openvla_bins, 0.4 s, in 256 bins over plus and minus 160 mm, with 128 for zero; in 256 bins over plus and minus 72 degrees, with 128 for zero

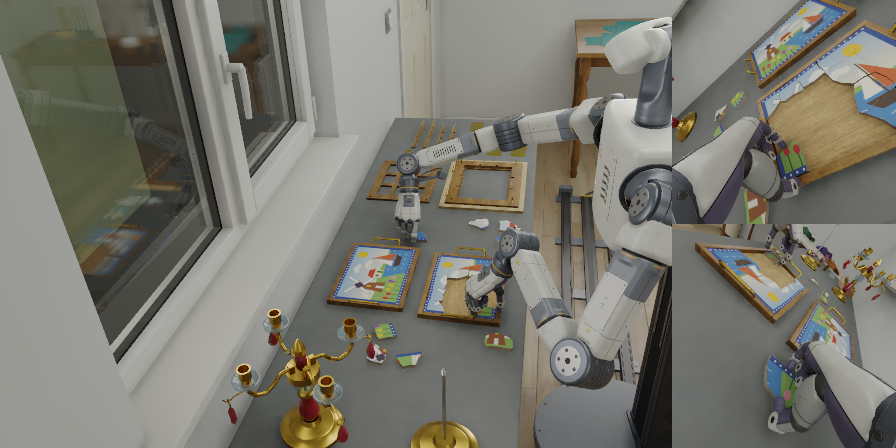R 244 39 2017, 9 84 53, -13 54 -83, 28, tips 16 18 107, 16 77 108, 6 45 63, -10 42 56, -22 42 51. L 384 218 1661, 25 84 48, 95 -12 -29, 31, tips 15 -15 124, 15 -79 126, 6 -44 74, -10 -40 65, -22 -39 59. Base. Camera 1126, -9 -84 -53

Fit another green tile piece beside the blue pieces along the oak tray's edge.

128 128 128 128 128 128 32 128 128 128 128 128 128 128 128 128 128 128 128 128 128 128 130 128 128 128 128 128 82 128 128 128 128 128 128 128 128 128 128 128 129 128 128 128 128 128 128
